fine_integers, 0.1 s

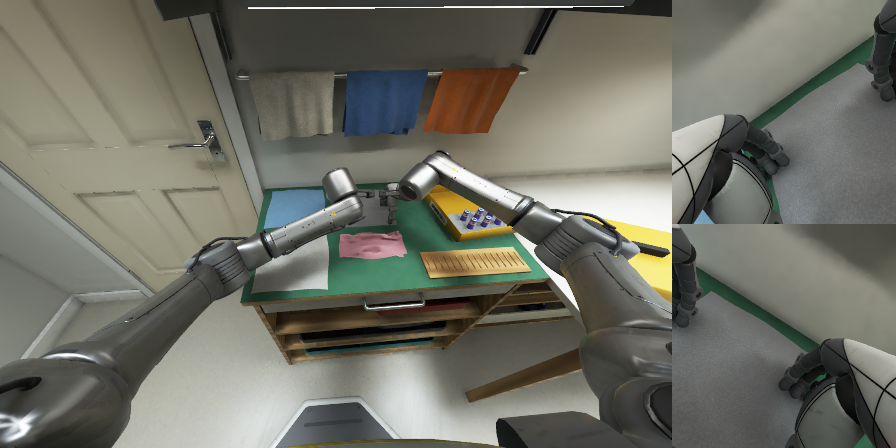R 721 -227 16, 2 6 -100, 100 -4 1, 74, tips 11 6 134, 25 96 135, 7 96 135, -12 96 132. L 723 -65 16, 2 -3 -100, -100 -3 -1, 73, tips 11 -7 134, 25 -96 135, 6 -96 135, -12 -96 131. Base. Head -4 45. Camera 137 -7 563, 70 -4 -71, -6 -100 0
72133,-22712,1620,-22378,-21573,-852,7366,1125,591,13414,2475,9571,13524,679,9585,13513,-1156,9630,13171,72346,-6512,1607,22495,-21765,512,7268,1141,-678,13399,2501,-9568,13547,622,-9564,13498,-1170,-9639,13125,0,0,0,-641,7923

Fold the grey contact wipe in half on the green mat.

72114,-22688,1405,-22380,-21571,-876,7387,1125,491,13414,2475,9471,13524,579,9585,13513,-1156,9330,13171,72337,-6494,1420,22504,-21802,573,6735,1141,-1178,13398,2501,-9268,13547,622,-9364,13498,-1170,-9139,13125,2,24,2,-637,7923
